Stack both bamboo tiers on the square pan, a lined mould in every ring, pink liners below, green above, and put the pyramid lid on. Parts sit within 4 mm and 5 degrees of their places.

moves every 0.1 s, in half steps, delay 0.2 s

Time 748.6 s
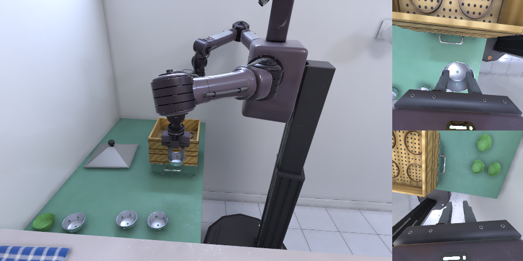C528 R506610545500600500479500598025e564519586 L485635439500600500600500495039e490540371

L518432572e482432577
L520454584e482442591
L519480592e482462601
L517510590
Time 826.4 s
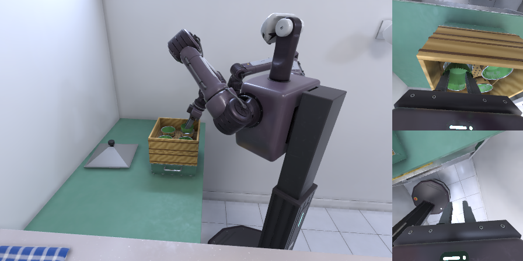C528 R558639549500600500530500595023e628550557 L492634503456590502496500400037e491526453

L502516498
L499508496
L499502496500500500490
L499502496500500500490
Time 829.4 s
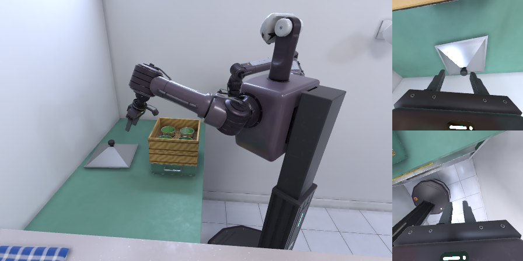C528 R558639549500600500530500595023e629550557 L417634501459590511473500404060e463548424

L414542500502508502500
L421536501502508502500
L441526501500506500500
L466514502500506500500
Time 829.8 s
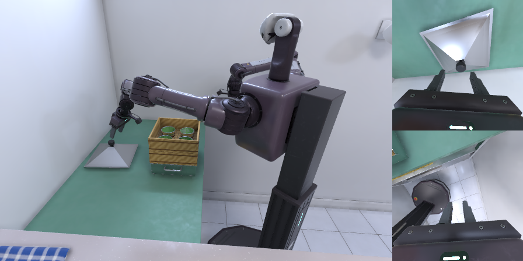C528 R558639549500600500530500595023e629550557 L394645500459590514467500406060e461560429

L486504503
hold
hold
L504498499
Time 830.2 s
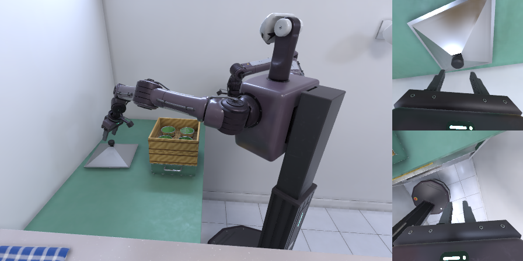C528 R558639549500600500530500595023e629550557 L389648500460590515464500407060e462563432

hold
hold
L504498499
L506500499
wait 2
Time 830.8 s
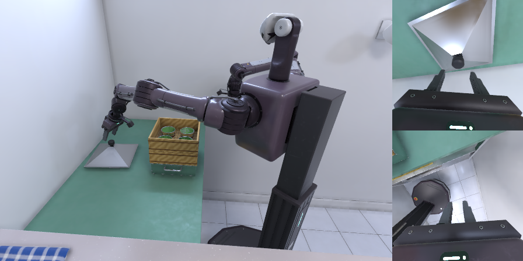C528 R558639549500600500530500595023e629550557 L389648500459590515464500407060e462563432

hold
L504514497
L502532498
L502538498
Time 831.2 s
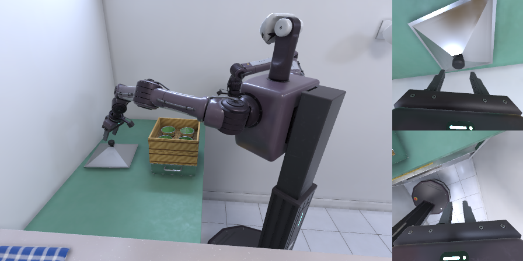C528 R558639549500600500530500595023e629550557 L390649500460590515464500407060e462564432

L502534498
L504524499
L504514497502500502460
L502506498502500502460
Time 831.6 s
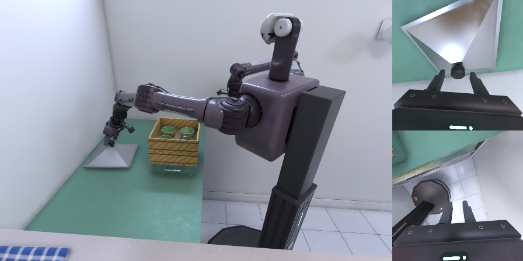C528 R558639549500600500530500595023e629550557 L390657500460590515464500407060e462568434

L502502498500500500460
hold
L504498497500500500460
L504498497500500500460
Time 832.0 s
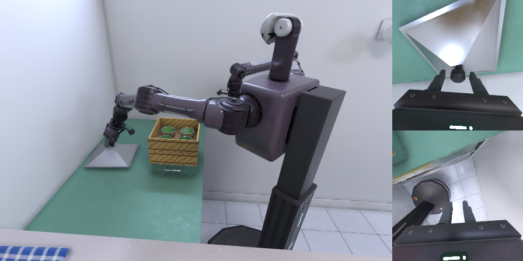C528 R558639549500600500530500595023e629550557 L390658500459590516464500407050e462569434

L502496498500500500490
L502496498500500500490
L502496498500500500490
hold
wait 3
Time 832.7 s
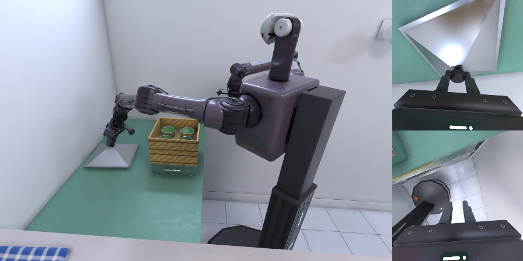C528 R558639549500600500530500595023e629550557 L390658500459590516464500407033e462569434

hold
hold
L503494495
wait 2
L504494499
hold
L504492499
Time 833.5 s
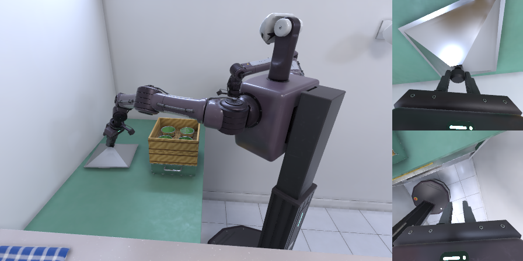C528 R558639549500600500530500595023e629550557 L389658500460590516464500407033e462569433

L507484497
L516470497
L526448495
L535426493
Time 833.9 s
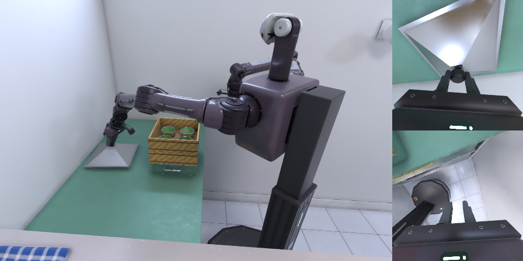C528 R557639549500600500530500595023e629550557 L390656500459590515464500407033e461567432

L542410494
L546406494e503448475
L546404494500502500500e506450477
L546404494e508456478
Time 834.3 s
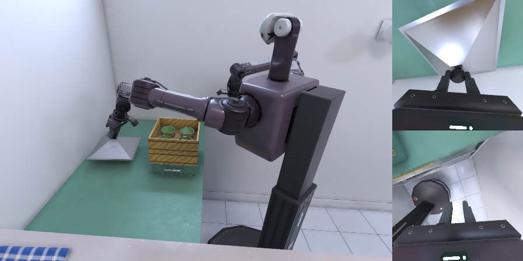C528 R558639549500600500530500595023e629550557 L397641499459590516464500407033e461556424

L546404494e509460482
L546402495e512458486
L546402495500502500500e514458489
L550406495e517460491
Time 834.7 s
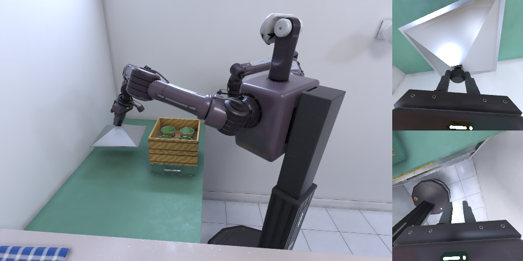C528 R558639549500600500530500595023e629550557 L407620498460590516463500407033e463546418

L562416493e520454488
L576432492500502500500e526446485
L592458489e525452481
L601482487500502500500e523460481
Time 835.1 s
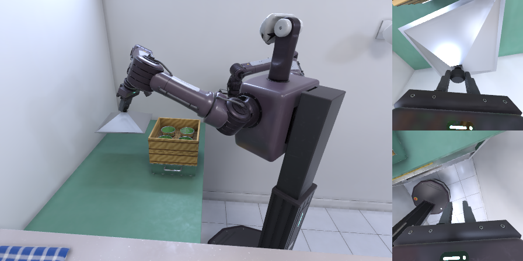C528 R558639549500600500530500595023e629550557 L417603497460590516462500407033e466539415

L603496487500504500500e520468486
L604500489500504500500e523466492
L604500489e522470498
L604500489500502500500e525468503
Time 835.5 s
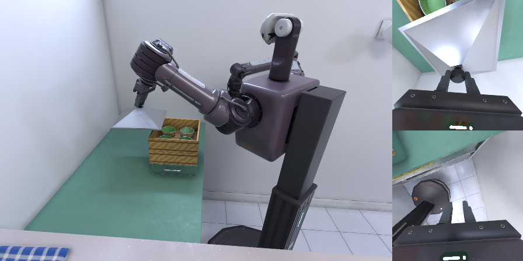C528 R558639549500600500530500595023e629550557 L438598495460590517460500408033e471530410

L603500487500504500500e528466507
L603500487e525472512
L595508488500504500500e516482519
L582516491e512488522
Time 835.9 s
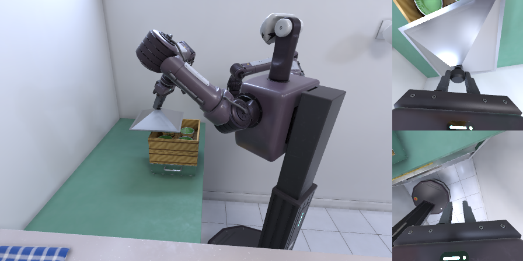C528 R558639549500600500530500595023e629550557 L463599493460590518459500409033e478521409

L556514494e512488520
L534508496e511488514
L518502497e508492509
Le503498506
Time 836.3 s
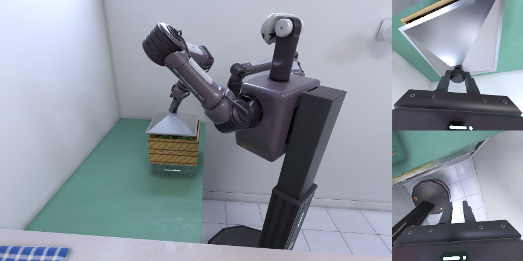C528 R558639549500600500530500595023e628550557 L477602491460590519457500410033e480519412

L502498498
hold
hold
hold
hold
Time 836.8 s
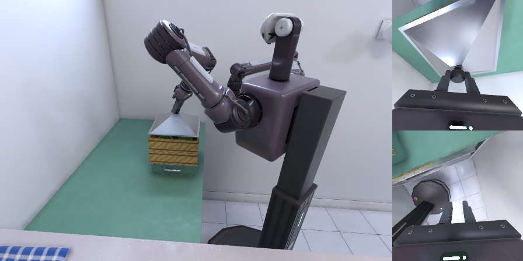C528 R558639549500600500530500595023e628550557 L479603491460590519457500410033e481518413

L500498498
hold
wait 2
L504506497500502500500
L504514497
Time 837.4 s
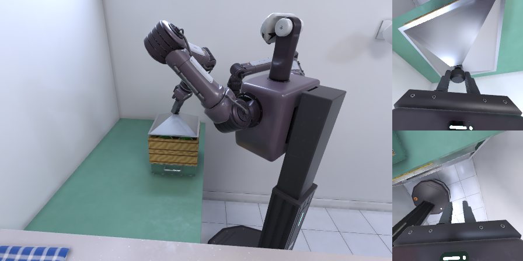C528 R558639549500600500530500595023e628550557 L479603491460590519457500410033e480518413

L502516498
L500514498
L502508498
L502502498
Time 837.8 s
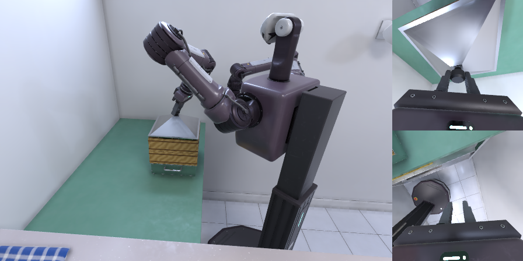C528 R558639549500600500530500595023e628550557 L479607491461590519456500410033e479519414

hold
L501500496
hold
hold
hold
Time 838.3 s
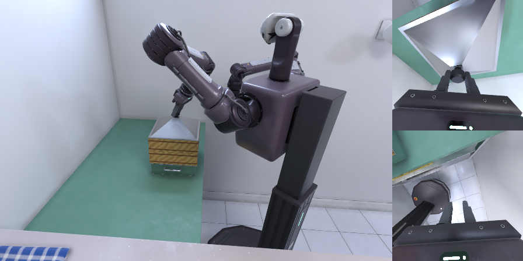C528 R558639549500600500530500595023e628550557 L479608491461590519456500410033e479519414

L499502496500500500521
hold
hold
hold
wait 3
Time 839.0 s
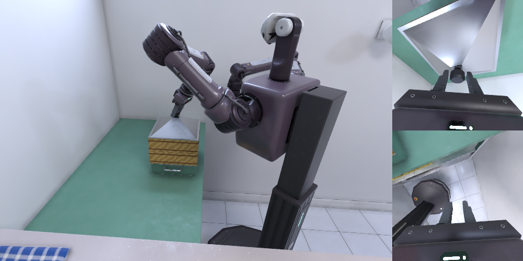C528 R558639549500600500530500595023e628550557 L479608491461590519456500410050e479520414

hold
L501482496
L503462493
L508434486e521480472
L516414475500500500540
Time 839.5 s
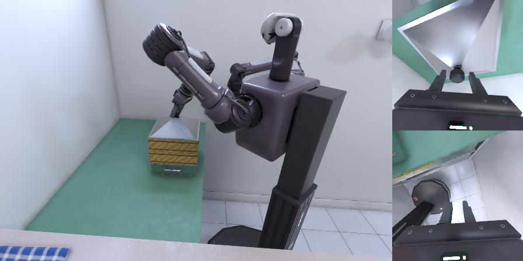C528 R558639549500600500530500595023e628550557 L479607491461590519456500410054e479519414

L528414456500500500540
L534428445500500500540e538474440
L528450452500500500540e537476450
L520470466498500500533e521490472
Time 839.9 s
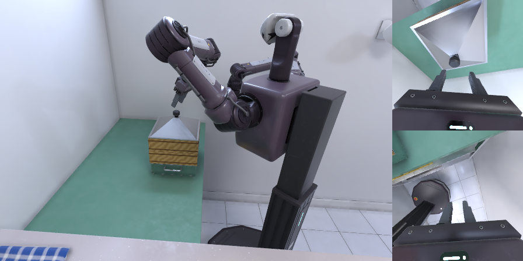C528 R558639549500600500530500595023e629550557 L482591486461590519456500410054e484515404

L511488484e506498491
hold
hold
hold
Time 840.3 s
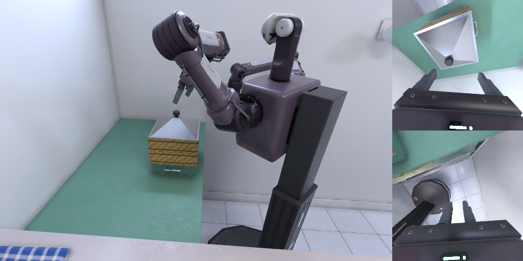C528 R558639549500600500530500595023e628550557 L487583478461590519456500410100e489512396

hold
hold
L501498496
hold
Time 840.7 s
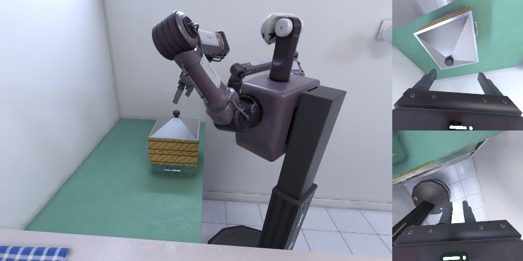C528 R558639549500600500530500595023e628550557 L487583479461590519456499410100e489512396

L501500496
hold
hold
hold
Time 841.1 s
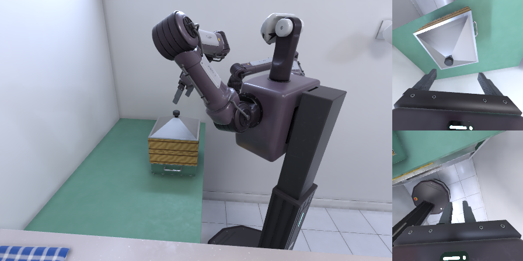C528 R558639549500600500530500595023e628550557 L487583478461590519456499410100e489512396

hold
hold
hold
hold
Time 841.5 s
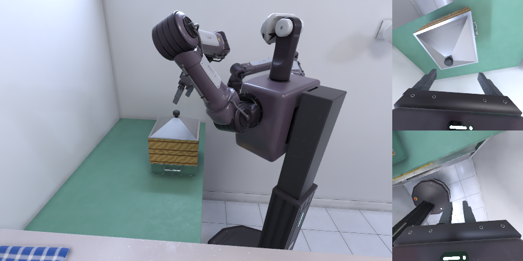C528 R558639549500600500530500595023e628550557 L487583478461590519456499410100e489512396

done
